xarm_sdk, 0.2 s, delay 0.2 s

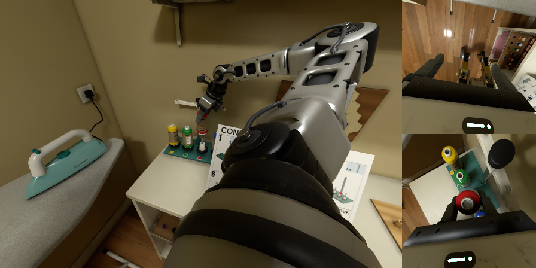R 306 -601 219, 42 -6 -91, -14 -99 0, 48. L 341 145 310, 0 0 -100, 0 -100 0, 110. Base. Head -66 35. Camera 76 -80 537, 33 -74 -58, -91 -41 0
right.set_servo_cartesian([305.7, -600.8, 218.7, 179.9, -25.1, -8.2])
right.set_gripper_position(368)
left.set_servo_cartesian([341.1, 144.9, 310.3, -180.0, 0.0, 0.0])
left.set_gripper_position(850)
base.move(0.0, 0.0, 0.0)
head.move(-65.8, 35.5)

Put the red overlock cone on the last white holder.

right.set_servo_cartesian([305.5, -600.5, 186.2, 179.8, -25.0, -8.3])
right.set_gripper_position(334)
left.set_servo_cartesian([341.1, 145.0, 310.0, -180.0, 0.0, 0.0])
base.move(-0.1, 0.0, 0.0)
head.move(-65.7, 35.5)
